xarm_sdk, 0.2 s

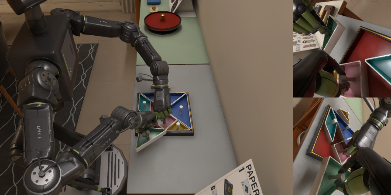R 393 -238 98, 29 -12 -95, 38 92 0, 5, tips 15 32 124, 16 58 126, 7 45 63, -10 42 56, -22 41 51. L 474 -123 47, 30 -11 -95, 32 95 -1, 4, tips 15 -33 124, 16 -60 126, 7 -45 63, -10 -43 56, -22 -42 51. Base. Camera 369 -861 912, 3 71 -70, 100 -7 -3
right.set_servo_cartesian([393.0, -238.1, 98.2, 179.9, 18.1, 157.5])
right.set_gripper_position(41)
right.move_thumb(15.2, 31.6, 124.3)
right.move_index(15.8, 57.7, 125.6)
right.move_middle(6.8, 44.7, 62.8)
right.move_ring(-9.7, 42.2, 56.0)
right.move_little(-21.9, 41.3, 51.0)
left.set_servo_cartesian([473.9, -122.7, 47.0, -179.5, 18.5, 161.4])
left.set_gripper_position(35)
left.move_thumb(15.2, -33.3, 124.4)
left.move_index(15.6, -59.7, 125.5)
left.move_middle(6.8, -44.7, 62.5)
left.move_ring(-10.1, -43.4, 55.5)
left.move_little(-21.9, -41.9, 51.0)
base.move(0.0, 0.0, 0.0)

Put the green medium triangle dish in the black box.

right.set_servo_cartesian([393.0, -238.2, 99.0, 179.9, 18.1, 157.5])
right.set_gripper_position(0)
right.move_thumb(15.8, 40.0, 121.8)
right.move_index(16.8, 48.7, 122.6)
right.move_middle(6.8, 44.8, 62.8)
right.move_ring(-9.8, 42.4, 55.8)
right.move_little(-21.5, 41.3, 51.0)
left.set_servo_cartesian([473.9, -122.7, 47.4, -179.5, 18.5, 161.4])
left.set_gripper_position(50)
left.move_thumb(15.1, -31.1, 124.5)
left.move_index(15.0, -61.8, 125.6)
left.move_middle(6.8, -44.8, 62.5)
left.move_ring(-10.2, -43.7, 55.3)
left.move_little(-21.5, -41.9, 51.0)
base.move(0.0, 0.2, 0.0)
